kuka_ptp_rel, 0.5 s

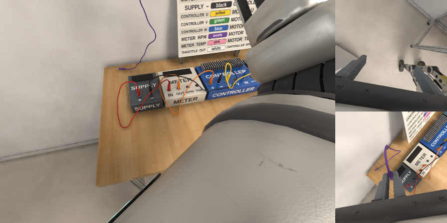R joints 122 27 -105 63 88 -108 96, 557 -283 400, 16 -41 -90, -93 -37 0, 11. L joints -25 66 52 127 84 -111 11, 294 429 216, 20 -3 -98, -15 -99 0, 110. Torso joints 476. Base. Head -43 54. Camera 93 -49 479, 43 -39 -81, -68 -74 0

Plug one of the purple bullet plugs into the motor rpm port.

R: PTP_REL {A1 6.51, A2 2.98, A3 -0.67, A4 11.62, A5 -9.70, A6 3.03, A7 -9.50}
R: GRIP(0.0)
L: PTP_REL {A1 -0.01, A2 -0.02, A3 0.00, A4 -0.04, A5 -0.02, A6 0.01, A7 -0.05}
